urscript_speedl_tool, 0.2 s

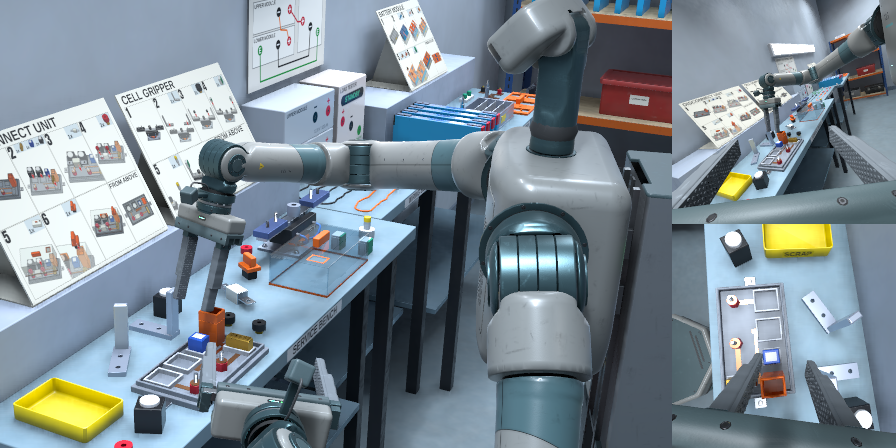R -228 757 1575, -19 96 -22, -79 -1 62, 62. L -64 595 1060, -11 7 99, 98 18 10, 128. Base. Camera 868, 2 36 93, 100 -4 0

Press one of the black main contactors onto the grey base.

speedl(in_tool([-0.029, 0.123, -0.072, -0.35, -0.05, 0.90]), a=5) # right
rq_move(132) # right
speedl(in_tool([0.000, 0.000, 0.000, 0.00, 0.00, 0.00]), a=5) # left
rq_move(0) # left
set_base([0.000, 0.000, 0.00])
